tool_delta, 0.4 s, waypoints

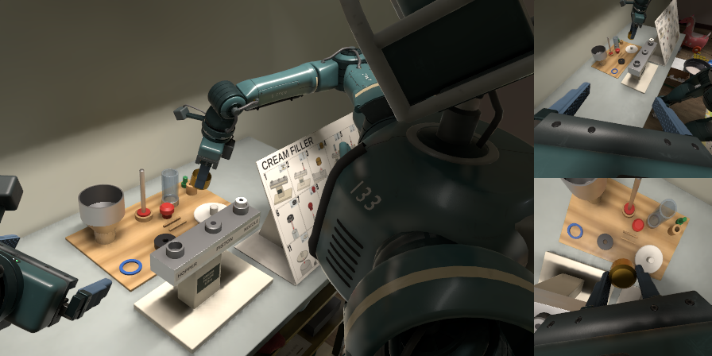R -93 561 907, -23 96 14, 7 -13 99, 43. L -206 386 401, 8 56 82, 94 24 -25, 110. Base. Camera 761, 5 52 85, 100 -10 0

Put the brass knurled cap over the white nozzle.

R483486470503498450496 L500500500 B500500500
